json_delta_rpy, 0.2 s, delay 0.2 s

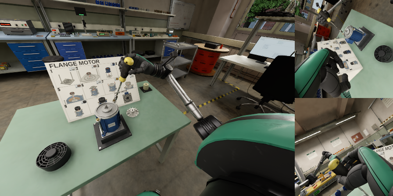R 466 -188 343, -45 89 -3, 78 40 48, 25, tips 17 25 124, 21 65 126, 4 64 124, -12 60 120, -27 61 109. L 520 231 306, 38 -4 -93, 10 100 -1, 7, tips 17 -31 107, 18 -63 108, 7 -43 74, -10 -40 66, -22 -39 60. Base. Head -33 32. Camera 137 -49 492, 62 -47 -63, -55 -83 8

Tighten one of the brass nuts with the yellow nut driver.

{"right": {"grip": 0.10}}
